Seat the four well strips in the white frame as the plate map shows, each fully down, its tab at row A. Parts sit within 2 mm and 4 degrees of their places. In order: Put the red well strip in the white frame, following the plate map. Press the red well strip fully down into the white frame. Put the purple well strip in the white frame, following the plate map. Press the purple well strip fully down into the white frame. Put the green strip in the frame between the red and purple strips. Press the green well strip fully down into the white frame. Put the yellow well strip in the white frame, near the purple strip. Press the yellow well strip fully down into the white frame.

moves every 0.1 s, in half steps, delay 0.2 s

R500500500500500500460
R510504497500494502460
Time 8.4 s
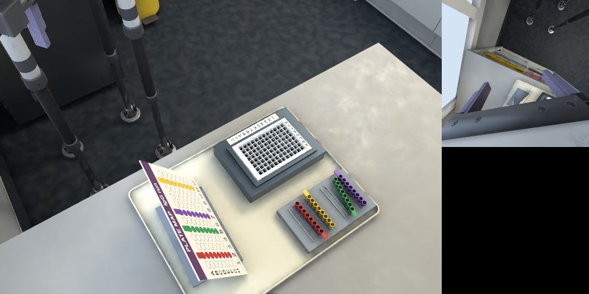C559 R428609340496600498533503594110e499581391

R526510492502484504460
R555520484503464508500
R586532474503444512460
R606540467501432514460
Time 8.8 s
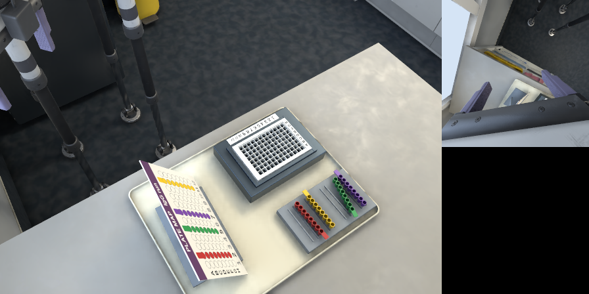C559 R434611338493600498519503598092e502583395

R614544466499428516460
R614544466497426516460
R612542466497426514460
R612542466493428515500
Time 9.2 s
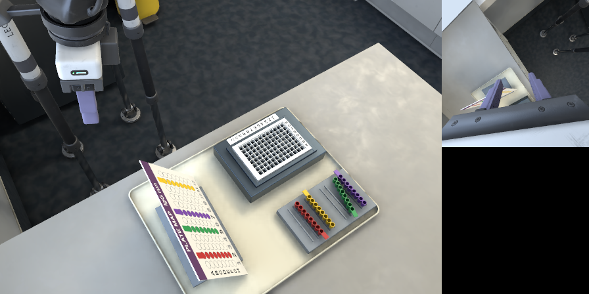C559 R458621331484598492466503594040e509592411

R614544466491428513500
R614544466489426511500
R612542466489426511500
R612542466487426509500
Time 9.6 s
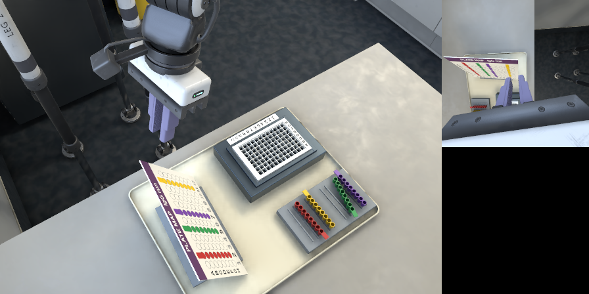C559 R483630325483596476422501562014e512599424

R614542466484426505500
R612542464484426503500
R612542464484426501500
R612544464484428499500
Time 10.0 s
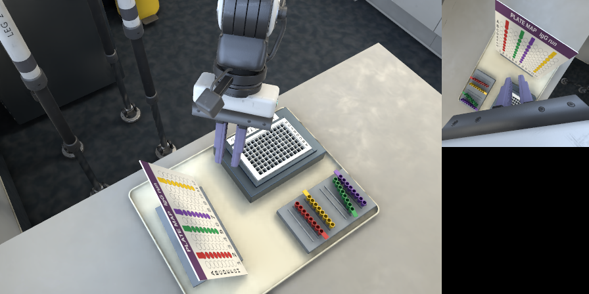C559 R507640318496591460401500511014e512604430

R610546466484428497500
R596544469486436495500
R576536475488448495500e502520476
R551524483492466495500e501514484
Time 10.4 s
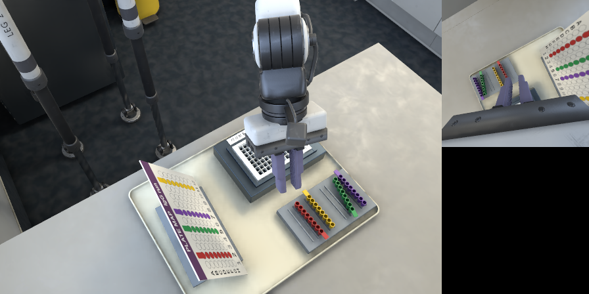C559 R531650312520586454408500460014e513606429

R523516488496482496500
R508506493
hold
hold
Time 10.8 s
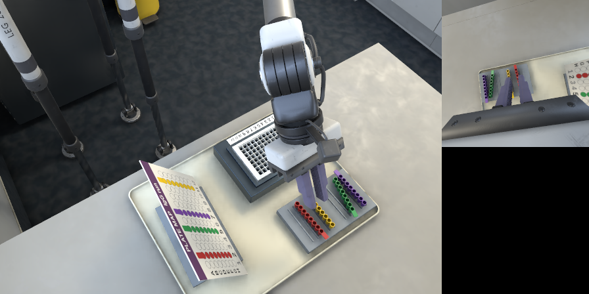C559 R538654309529584454416500445014e513609426

hold
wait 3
R500506498500498500500
R500514496
R500526496500496500500
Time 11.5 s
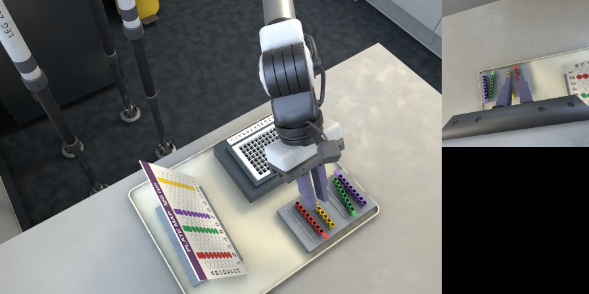C559 R538654309530584454416500445014e513609426

R500536494500496500500
R500542494500496500500
R502542496
R500534498
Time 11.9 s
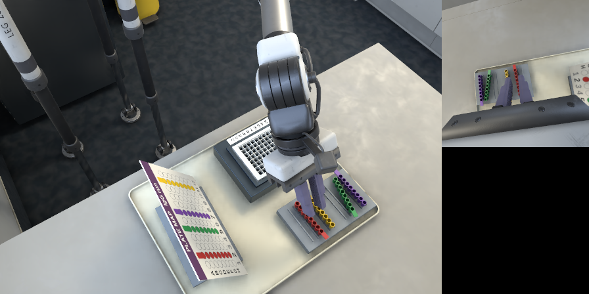C559 R538661308531584455418500443014e513612424

R500526500
R500518500
R500510500
R500504500
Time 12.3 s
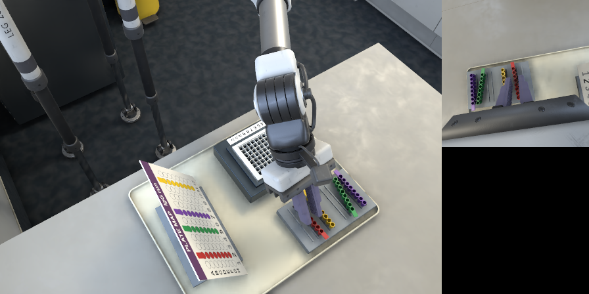C559 R538667308531584455418500443014e513615424

hold
R500500500500500500492
hold
hold
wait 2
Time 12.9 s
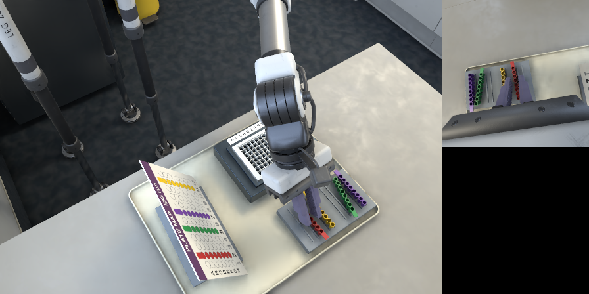C559 R538668308531584455418500443014e513615424

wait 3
R500494500
R500484500
R500474500
R498466504
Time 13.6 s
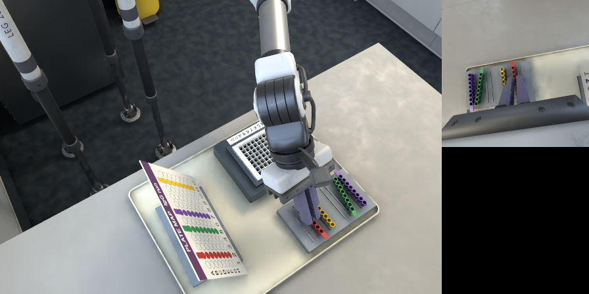C559 R538667308531584455418500443007e513615424

R497464522
R493464547
R489474579500502500500
R487484603
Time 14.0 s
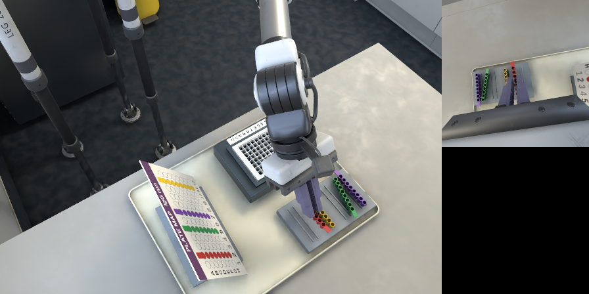C559 R537660311531584455418500443007e513611429

R486496613500502500500
R485504611500504500500
R488508593
R491508571
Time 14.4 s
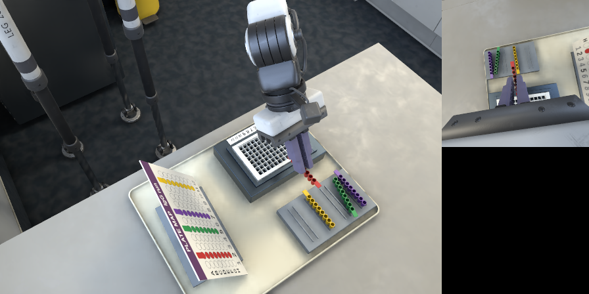C559 R534657333531584455417500444007e509610453

R493508543
R497508520
hold
hold
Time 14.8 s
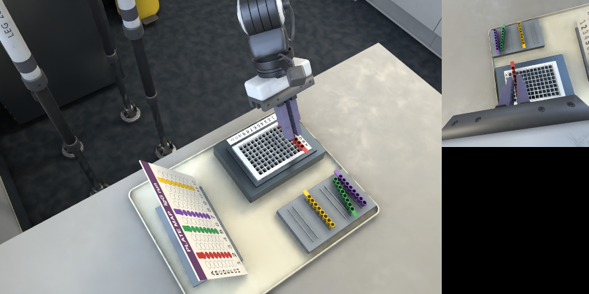C559 R532658346530584454417500445007e505612463

hold
hold
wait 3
R500504504500502500500
R500508506500504500500
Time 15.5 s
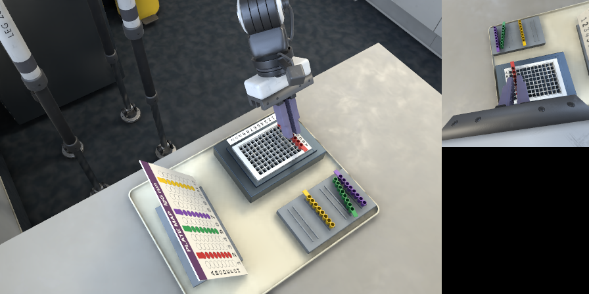C559 R532658346530584454417500445007e505612463

R500508504
R500508502500502500500
R500510500
R500510500
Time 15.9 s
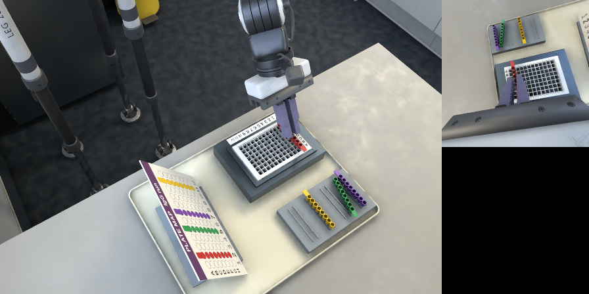C559 R532660347529584454415500447007e504613464

R500508500
R500508500500500500507
R502508500
hold
